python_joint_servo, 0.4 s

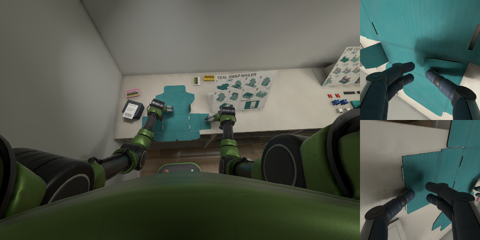R joints 13 -2 78 -6 -64 -100, 471 -241 28, 17 53 -83, -11 85 52, 18, tips 0 -18 145, 12 18 146, -12 18 147. L joints -15 11 64 -15 -58 -67, 570 49 38, 29 -53 -79, 18 85 -50, 19, tips 0 18 145, 12 -17 147, -12 -17 147. Torso joints 797. Base. Camera 89 -2 978, 39 -2 -92, -6 -100 0
right.servo_j([0.226, -0.027, 1.370, -0.099, -1.110, -1.751])
right.gripper.move(0.018)
right.move_thumb(0.000, -0.018, 0.145)
right.move_index(0.012, 0.018, 0.146)
right.move_middle(-0.012, 0.018, 0.147)
left.servo_j([-0.267, 0.187, 1.114, -0.262, -1.011, -1.171])
left.gripper.move(0.019)
left.move_thumb(0.000, 0.018, 0.145)
left.move_index(0.012, -0.017, 0.147)
left.move_middle(-0.012, -0.017, 0.147)
torso.move(0.797)
base.move(0.000, 0.000, 0.000)

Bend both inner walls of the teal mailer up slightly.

right.servo_j([0.230, -0.020, 1.347, -0.099, -1.094, -1.755])
right.gripper.move(0.042)
right.move_thumb(0.000, -0.042, 0.149)
left.servo_j([-0.167, 0.125, 1.310, -0.213, -1.120, -1.316])
left.gripper.move(0.020)
left.move_thumb(0.000, 0.019, 0.146)
left.move_index(0.012, -0.018, 0.147)
left.move_middle(-0.012, -0.018, 0.147)
